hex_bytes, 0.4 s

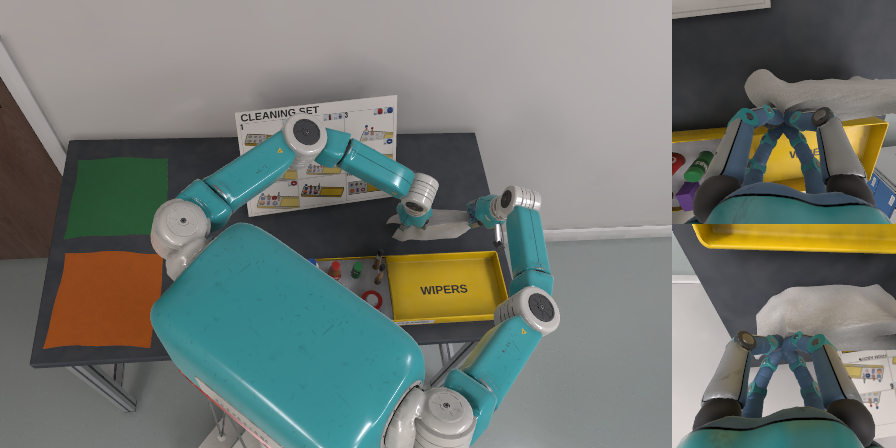R 458 1239 726, -17 92 35, -76 -35 55, 0, tips 0 -9 120, 6 0 118, 0 4 117, -6 0 119. L 291 1242 706, 12 97 21, 64 -24 73, 3, tips 0 9 120, 10 0 120, 0 -8 120, -5 0 119. Base. Camera 2167, 7 87 48, 100 -8 0

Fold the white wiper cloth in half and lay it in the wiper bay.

89D7478B482982F80CFFF80080080080080080080080080080080080077B7528D7800800800FFF800800800800800800800800800800800800800800800
